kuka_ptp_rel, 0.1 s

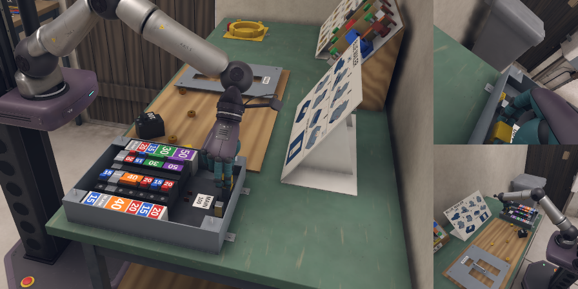R joints 9 56 2 58 -42 68 102, 677 -202 72, 0 0 -100, -5 -100 0, 19, tips 15 28 124, 24 62 126, 7 63 125, -10 43 56, -22 42 51. Torso joints 670. Base. Camera 844 -919 672, -21 80 -56, 96 26 1

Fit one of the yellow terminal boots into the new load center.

PTP_REL {A1 -0.14, A2 0.51, A3 -0.09, A4 -0.60, A5 0.16, A6 0.44, A7 0.32}
GRIP(4.3)
